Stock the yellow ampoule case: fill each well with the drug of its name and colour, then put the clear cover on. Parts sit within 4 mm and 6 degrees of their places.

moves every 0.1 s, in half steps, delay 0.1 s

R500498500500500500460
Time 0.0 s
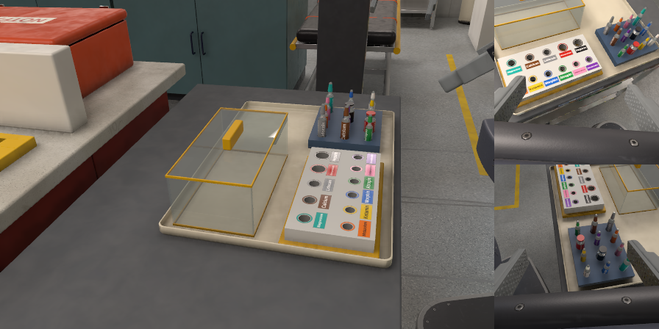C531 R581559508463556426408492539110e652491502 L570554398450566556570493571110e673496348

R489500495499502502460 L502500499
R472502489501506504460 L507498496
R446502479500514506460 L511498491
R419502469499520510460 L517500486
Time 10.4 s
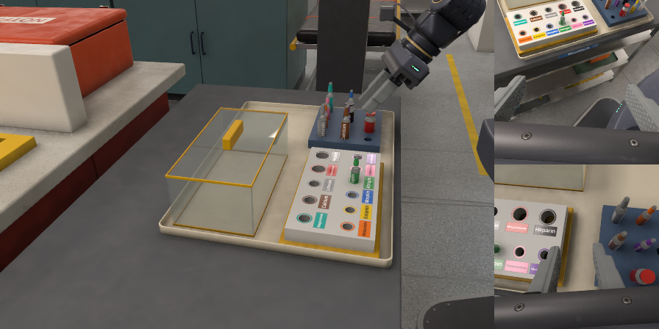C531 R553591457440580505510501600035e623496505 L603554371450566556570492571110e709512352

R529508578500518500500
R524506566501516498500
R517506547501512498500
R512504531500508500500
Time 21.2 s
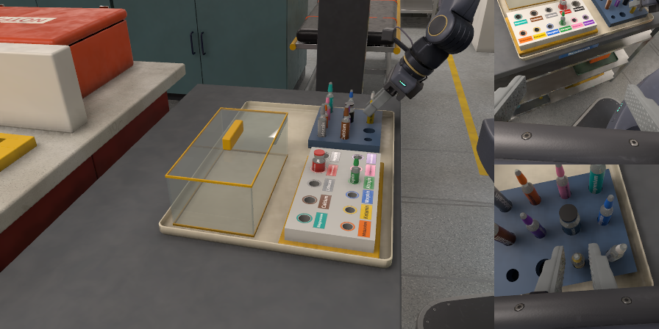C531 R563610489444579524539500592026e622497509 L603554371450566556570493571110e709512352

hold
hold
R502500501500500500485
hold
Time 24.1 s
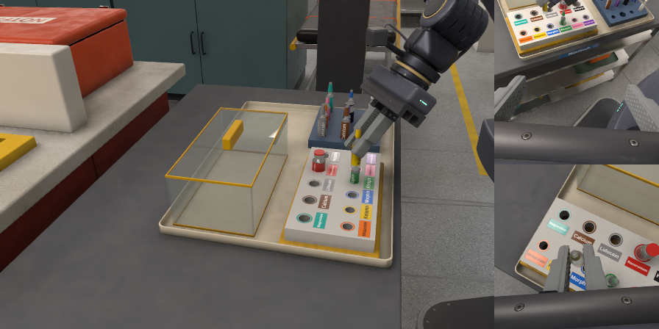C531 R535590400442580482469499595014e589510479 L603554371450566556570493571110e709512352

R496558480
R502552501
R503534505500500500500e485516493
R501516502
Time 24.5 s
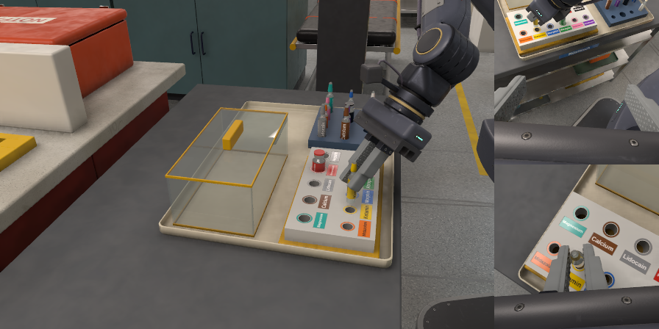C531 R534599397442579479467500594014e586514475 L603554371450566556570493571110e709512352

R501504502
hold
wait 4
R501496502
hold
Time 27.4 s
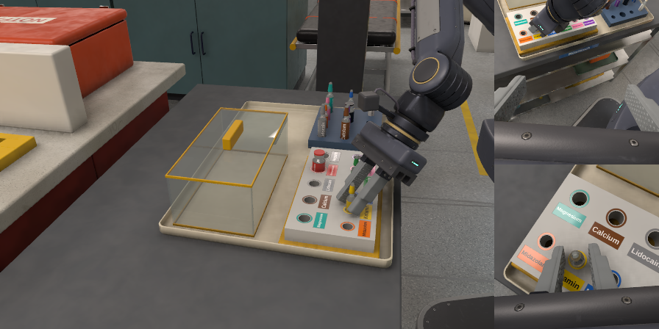C531 R534609397443579480467500594026e582518472 L603554371450566556570492571110e709512352

R501462502
R502436501
R504420507
R507424538500506500500
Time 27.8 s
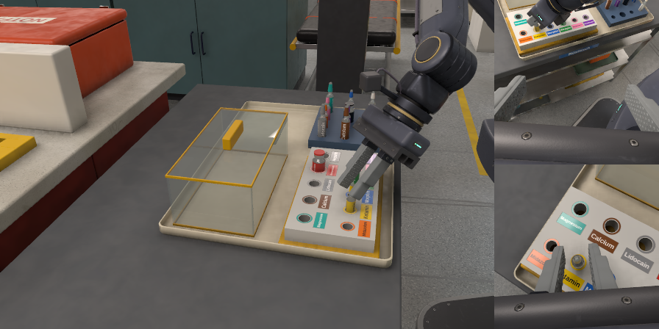C531 R534599397443579480467500594026e585515475 L603554371450566556570492571110e709512352

R511440568499510502503
R514466592499512502500
R515484601500514500500
R517494608500516500500
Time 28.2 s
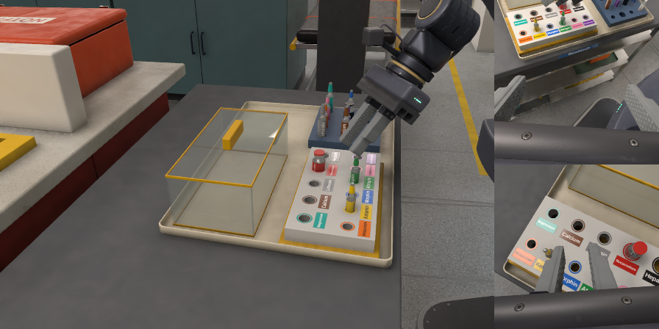C531 R537589413440579484474500596026e594507486 L603554371450566556570492571110e709512352

R517498608500516500500
R517500608500516500500
R517502608500516500500
R516504605499516502500
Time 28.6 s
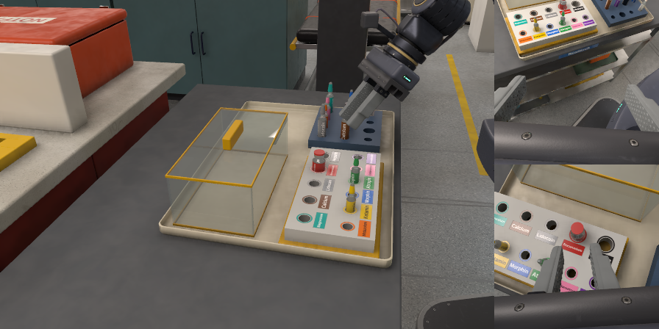C531 R540589436439579490485500599029e606501498 L603554371450566556570492571110e709512352

R517504603501516502500
R517506603502516501500
R517506597500514500500
R514508586500512500500
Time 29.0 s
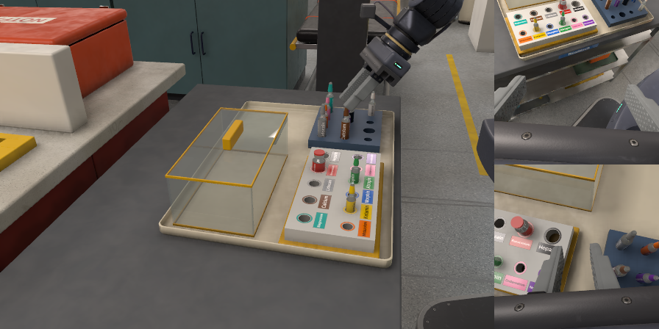C531 R543590458437578498497500600029e619497506 L603554371450566556570492571110e709512352

R512510571500510500500
R508514544500506500500
R505516525
R502510507
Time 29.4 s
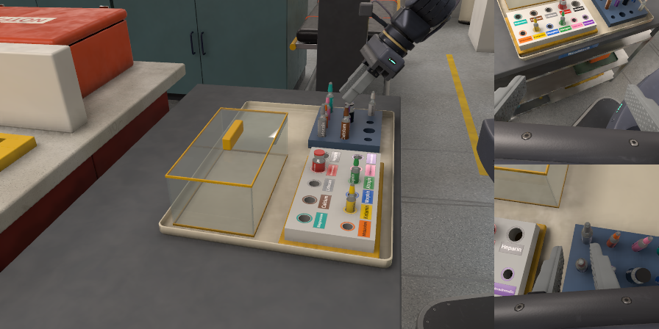C531 R546592471437578501502500600029e627496508 L603554371450566556570493571110e709512352

R501504502
hold
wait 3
R500500500
R500500500500502500500
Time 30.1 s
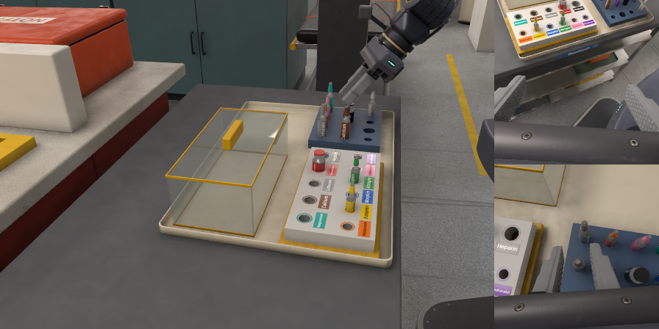C531 R546593471437578501502500600029e627496508 L603554371450566556570493571110e709512352

R500500500
hold
hold
R501518498
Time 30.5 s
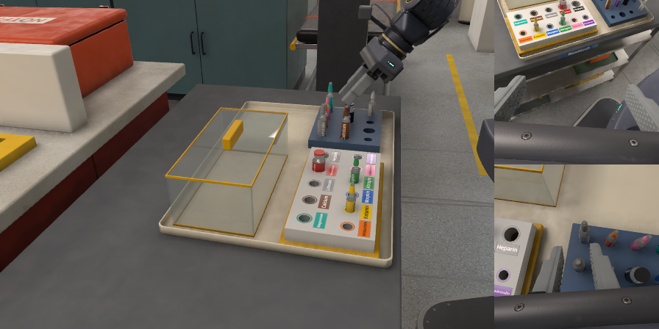C531 R545594471437578502503500600029e626496508 L603554371450566556570493571110e709512352

R501540498
R502558501e441522507
R501562502
R501552502
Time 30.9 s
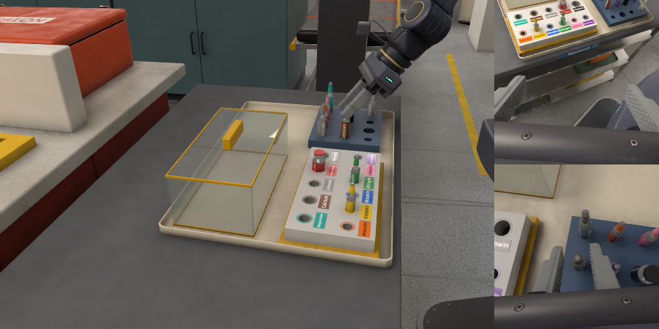C531 R545603471437578502503500600029e619498509 L603554371450566556570493571110e709512352

R500536500
R500516500
R502504501
hold
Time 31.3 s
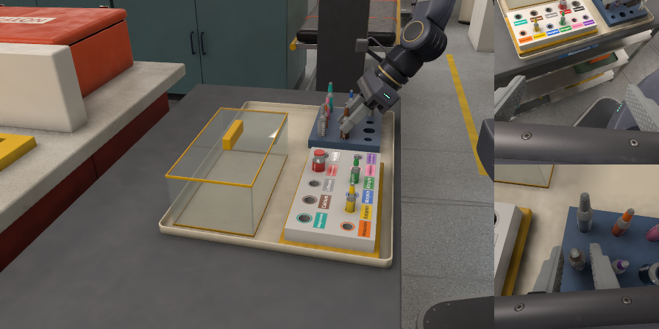C531 R545610471437578502503500600029e610503510 L603554371450566556570493571110e709512352

R502498501500498500485
hold
hold
hold
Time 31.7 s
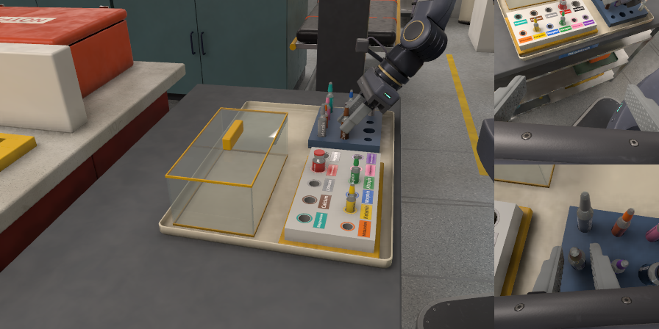C531 R545610471437578501502500600027e610503510 L603554371450566556570493571110e709512352

hold
hold
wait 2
R500482500
R500462500
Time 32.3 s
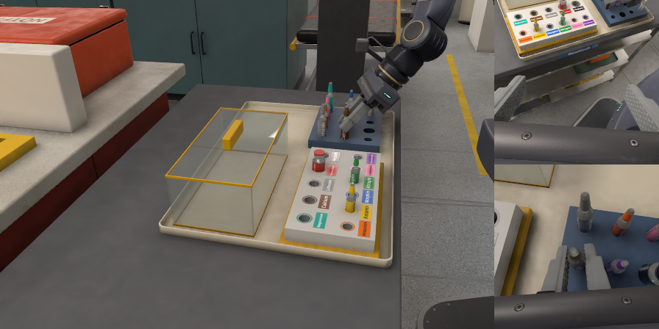C531 R546609471438578501502500600017e610503510 L603554371450566556570493571110e709512352

R502436501
R499418496
R490416472500498500500
R478434443500494500500
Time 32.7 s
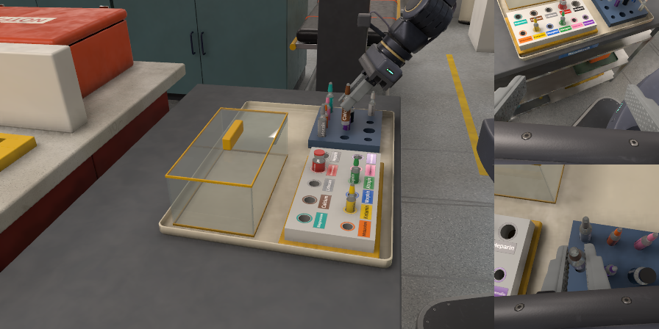C531 R544593469437578501502500600017e625496508 L603554371450566556570493571110e709512352

R468460419500492500500
R463482409500490500500
R461494402500490500500
R459500400500490500500
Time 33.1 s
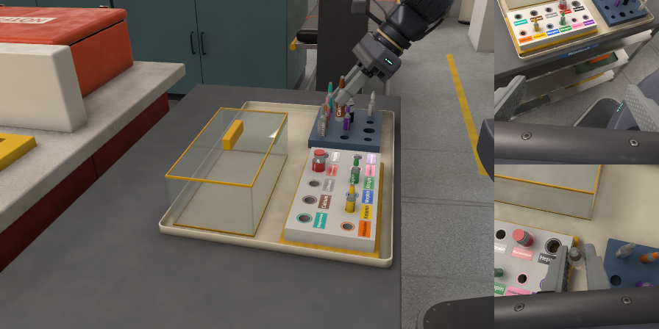C531 R538587452438578498496500600017e617498505 L603554371450566556570493571110e709512352

R461502400499488502500
R459504400499488502500
R461506402499490502500
R461508402500490500500
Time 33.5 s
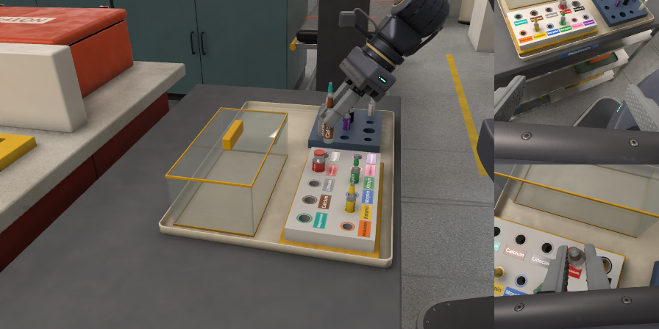C531 R528588428438578492487500599017e597505493 L603554371450566556570493571110e709512352

R462512405500488500500
R466516412499490502500
R472526427499492502500
R480534448498494501500
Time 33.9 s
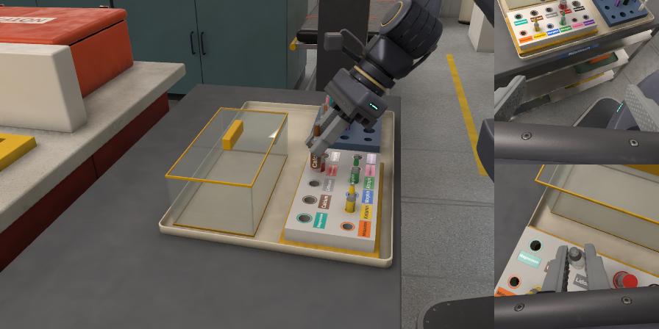C531 R521592411439578489481499598017e589511483 L603554371450566556570493571110e709512352

R491532476e476526482
R498526493
R502514501
R503504503
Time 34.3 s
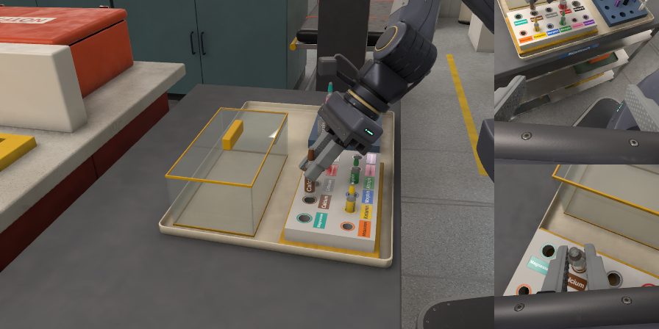C531 R519598405439578487479500598017e583517477 L603554371450566556570492571110e709512352

hold
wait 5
R501496502
hold
hold
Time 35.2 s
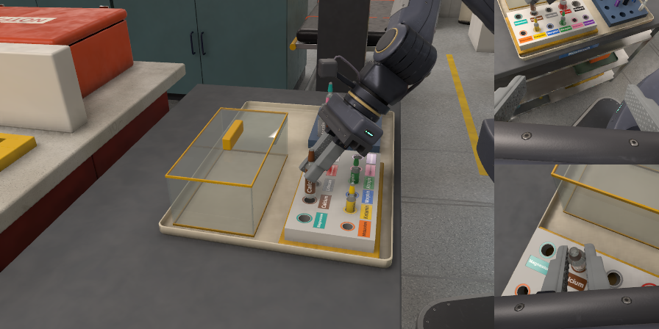C531 R519598406439578487479500598017e583517477 L603554371450566556570492571110e709512352

hold
R503504503
R503508503
R501512502
R502516501
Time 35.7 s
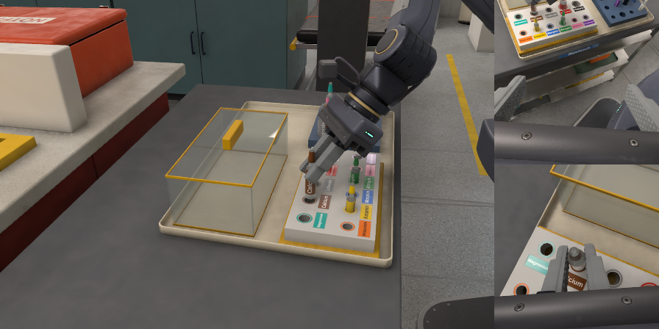C531 R519599406439578487479500598017e583517477 L603554371450566556570492571110e709512352

R502520501
R502524501
R502522501
R502518501500500500512
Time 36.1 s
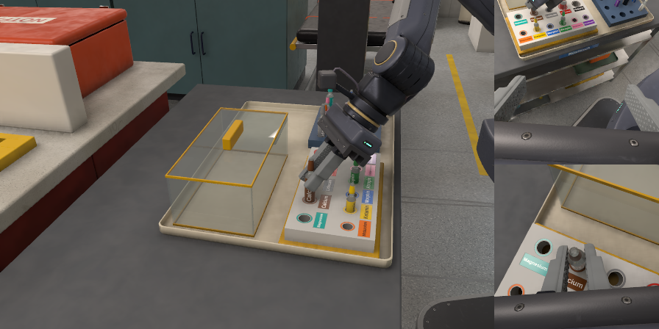C531 R519604406439578487479500598017e581519476 L603554371450566556570492571110e709512352

R501510502
hold
R503500503
hold
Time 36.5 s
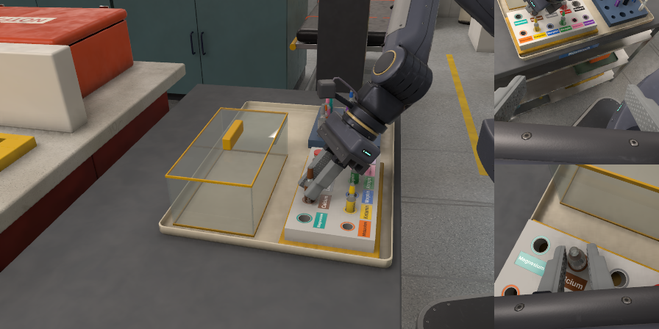C531 R519607406439578487479500598029e580520475 L603554371450566556570492571110e709512352

hold
hold
hold
hold
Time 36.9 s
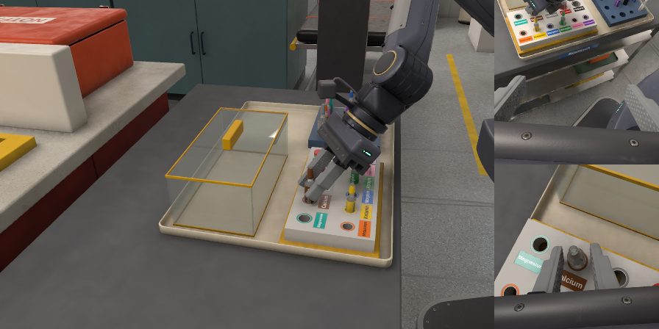C531 R519607406439578487479500598029e580520475 L603554371450566556570492571110e709512352

hold
R502480501
R502458501
R502428501
R504410507
